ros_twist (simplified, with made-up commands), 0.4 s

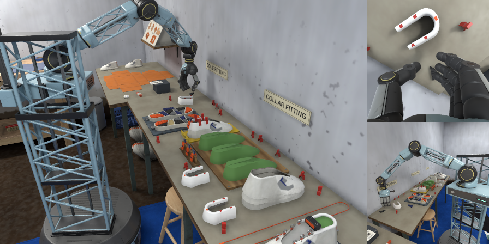R 508 -659 78, -1 1 -100, 57 82 1, 34, tips 0 -30 175, 30 28 178, 0 28 178, -30 28 178. Base. Camera -1347 -595 717, 90 -1 -44, -2 -100 -3

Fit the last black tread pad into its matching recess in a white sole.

twist: {linear: {x: 0.153, y: -0.027, z: -0.068}, angular: {x: 0.00, y: 0.01, z: 0.80}}
gripper: {position: 0.035}
thumb: {thumb_x: 0.000, thumb_y: 0.000, thumb_z: 0.000}
index: {index_x: 0.000, index_y: 0.000, index_z: 0.000}
middle: {middle_x: 0.000, middle_y: 0.000, middle_z: 0.000}
ring: {ring_x: 0.000, ring_y: 0.000, ring_z: 0.000}
cmd_vel: {linear: {x: 0.000, y: 0.000}, angular: {z: 0.000}}
